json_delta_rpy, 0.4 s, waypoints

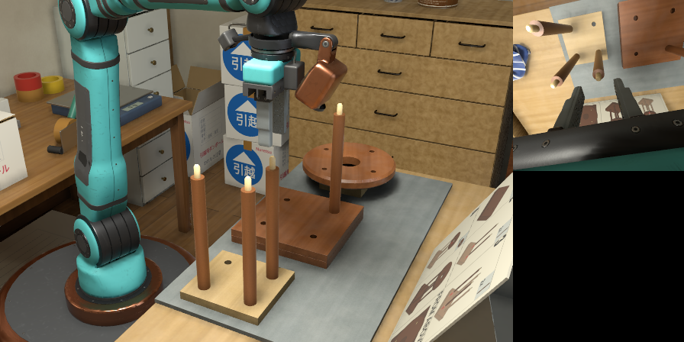R 677 -105 298, 0 0 -100, -23 97 0, 44. Camera 1195 -793 659, -56 70 -45, 78 62 -1

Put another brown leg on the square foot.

{"arm": {"position": {"x": 0.1, "y": -0.4, "z": -78.3}}}
